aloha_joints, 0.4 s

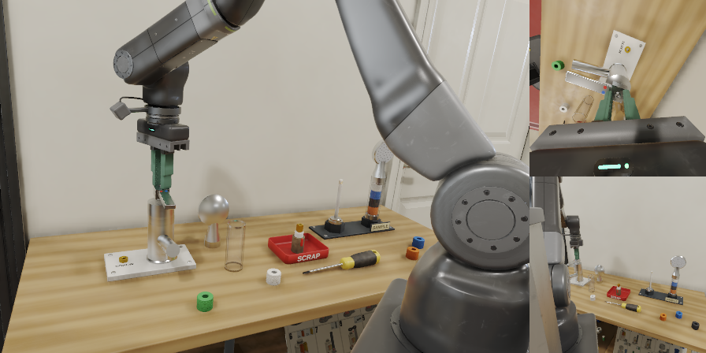R joints -3 44 73 -1 61 -78, 640 -45 184, 0 0 -100, 99 -16 0, 18. Torso joints 502. Base. Camera 91 495 415, 48 -84 -26, -85 -51 8
[-0.055, 0.776, 1.282, -0.011, 1.067, -1.354, 0.16, 0.502, 0.000, 0.000, 0.000]

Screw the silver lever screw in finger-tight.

[-0.055, 0.779, 1.284, -0.012, 1.063, -2.325, 0.16, 0.502, 0.000, 0.000, 0.000]
